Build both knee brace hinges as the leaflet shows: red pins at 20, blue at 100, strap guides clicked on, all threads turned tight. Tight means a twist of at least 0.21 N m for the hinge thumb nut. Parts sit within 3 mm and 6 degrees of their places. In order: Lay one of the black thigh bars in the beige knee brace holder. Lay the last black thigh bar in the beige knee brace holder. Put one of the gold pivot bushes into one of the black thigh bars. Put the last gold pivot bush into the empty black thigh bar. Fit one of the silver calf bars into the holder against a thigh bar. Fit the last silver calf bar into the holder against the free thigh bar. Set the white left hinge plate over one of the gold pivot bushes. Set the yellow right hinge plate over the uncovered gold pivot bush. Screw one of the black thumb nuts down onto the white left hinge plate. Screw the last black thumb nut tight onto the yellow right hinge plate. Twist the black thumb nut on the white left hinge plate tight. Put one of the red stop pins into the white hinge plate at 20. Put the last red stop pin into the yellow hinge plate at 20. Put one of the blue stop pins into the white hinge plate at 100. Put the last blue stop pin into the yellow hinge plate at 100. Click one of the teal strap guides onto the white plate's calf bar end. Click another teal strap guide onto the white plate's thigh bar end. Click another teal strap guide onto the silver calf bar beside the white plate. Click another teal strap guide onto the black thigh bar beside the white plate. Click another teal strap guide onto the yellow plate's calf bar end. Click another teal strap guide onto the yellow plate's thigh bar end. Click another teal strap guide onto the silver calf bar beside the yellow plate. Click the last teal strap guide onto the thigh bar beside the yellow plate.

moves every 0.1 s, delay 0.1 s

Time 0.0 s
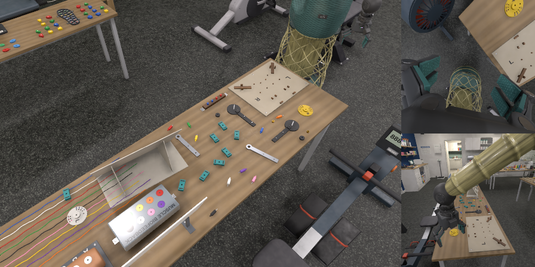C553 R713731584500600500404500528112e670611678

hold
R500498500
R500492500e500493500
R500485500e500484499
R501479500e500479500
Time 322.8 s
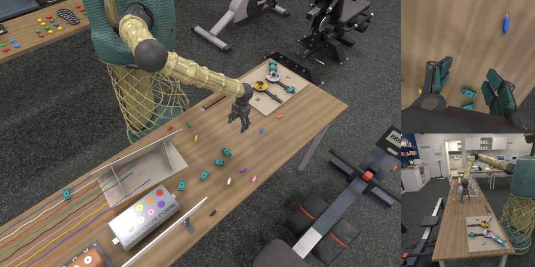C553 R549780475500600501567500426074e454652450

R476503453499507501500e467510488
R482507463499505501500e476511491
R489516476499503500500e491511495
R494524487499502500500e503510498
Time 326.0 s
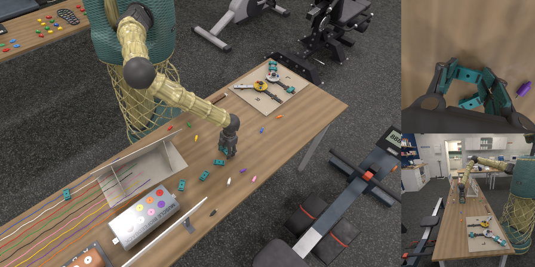C553 R535803450500600500558500418055e445665444

R500500501500500500490
R500499500500500500490
hold
hold
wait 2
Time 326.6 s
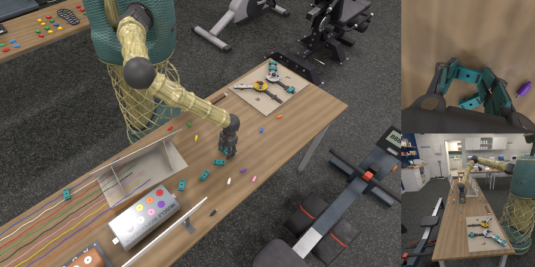C553 R535803450500600500558500418055e445665444

hold
R500493501
R501484502
R502471504500501500500e489489500
R505461508500503501500e489485501
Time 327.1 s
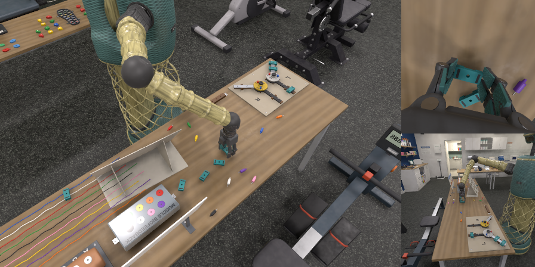C553 R535798451500600500557500418055e444664444

R512459517500505501500e499481505
R520465526500508501500e514478510
R529476537499512501500e531480515
R535487546500515500500e543483519
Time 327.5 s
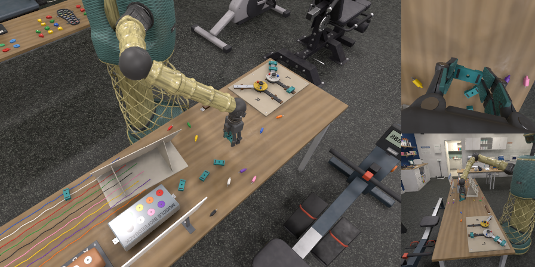C553 R542782459500600500549500413055e443656446

R538496550500516500500e551486523
R539498551500517500500e552489525
R539500552500517500500e551491528
R539500552501517499500e550493530
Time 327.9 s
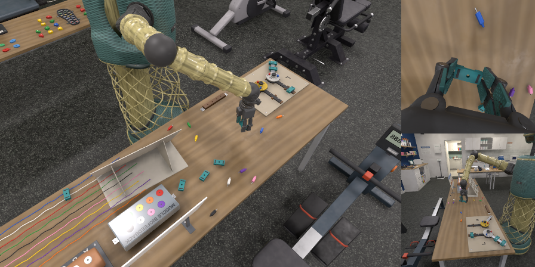C553 R559780480499600500525500403055e465649455

R539499551501517499500e548494532
R539499551500517499500e547496534
R539500551500517500500e545498536
R539500551500517500500e543499538
